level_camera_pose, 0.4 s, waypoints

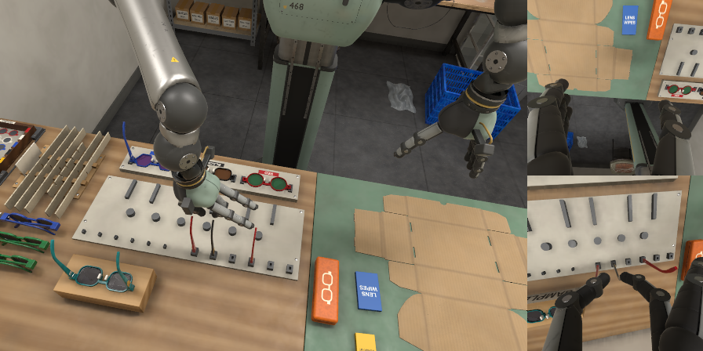R -77 643 388, 15 99 8, 97 -13 -18, 14, tips 0 -17 145, 23 103 129, 0 15 146, -23 103 129. L 400 488 448, 0 100 0, -99 0 16, 126, tips 0 76 145, 23 -74 147, 0 -74 147, -23 -74 147. Base. Camera 815, 6 79 61, 100 -8 0
R481661347515599508597487482014t500500500i500500500m500500500r500500500 L600622362500600500401500516126t500500500i500500500m500500500r500500500 B500500500

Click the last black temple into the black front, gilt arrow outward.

R483663342516599507597486482014i500499500
